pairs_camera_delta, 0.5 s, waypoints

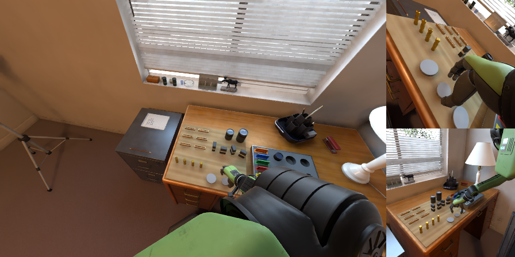R 182 277 751, 0 61 79, -31 -75 58, 55, tips 15 12 125, 23 82 126, 7 82 125, -10 40 66. Base. Head -28 52. Camera 812, 0 -62 -79

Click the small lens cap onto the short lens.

position x=+0 y=+16 z=+14 rotation rx=+0.0 ry=+0.3 rz=+0.4 grip=-8 thumb thumb_x=+0 thumb_y=+4 thumb_z=+0 index index_x=+0 index_y=-5 index_z=+0 middle middle_x=+0 middle_y=-5 middle_z=+0 ring ring_x=+0 ring_y=+0 ring_z=-1 | base forward=+0 left=+0 turn_left=+0.0 | head pan=+0.1 tilt=+0.0
